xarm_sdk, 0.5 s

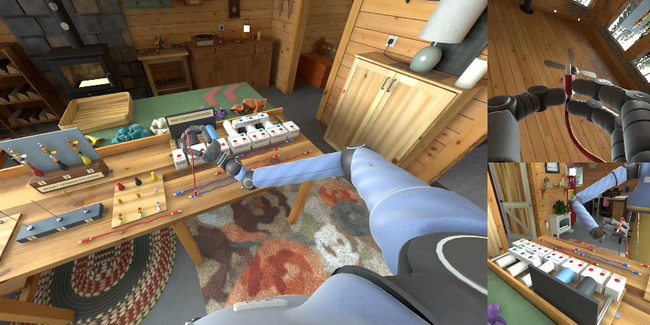R 799 60 292, 51 70 50, -54 71 -45, 2, tips 0 -14 159, 15 13 161, -15 8 159. Base. Head -16 46. Camera 117 -9 761, 67 -20 -71, -28 -96 1
arm.set_servo_cartesian([799.2, 59.7, 291.9, -42.5, 47.6, 3.2])
arm.set_gripper_position(11)
arm.move_thumb(0.0, -13.9, 159.3)
arm.move_index(15.2, 13.0, 161.5)
arm.move_middle(-15.2, 7.9, 159.3)
base.move(0.0, 0.0, 0.0)
head.move(-16.0, 45.9)

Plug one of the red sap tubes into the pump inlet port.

arm.set_servo_cartesian([876.9, 68.0, 180.2, -113.4, 80.2, -60.0])
arm.set_gripper_position(0)
arm.move_thumb(0.0, 7.5, 143.8)
arm.move_index(15.2, -9.0, 148.5)
arm.move_middle(-15.2, -7.1, 149.3)
base.move(0.2, 0.2, 0.0)
